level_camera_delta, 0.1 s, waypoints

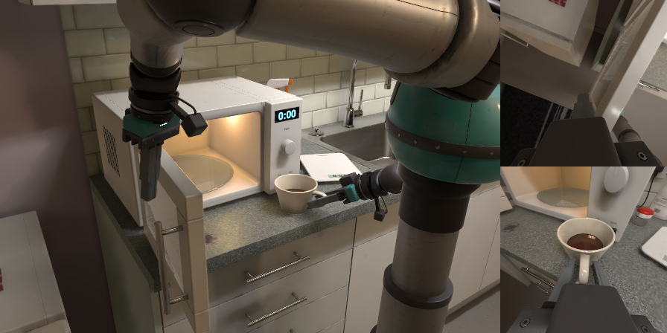R 175 531 990, -71 51 49, 58 2 81, 34. L -164 301 593, -17 98 11, 52 0 86, 0. Camera 573, 0 40 92, 100 0 0

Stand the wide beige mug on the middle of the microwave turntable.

R500500500500500501500 L500500500499500500500
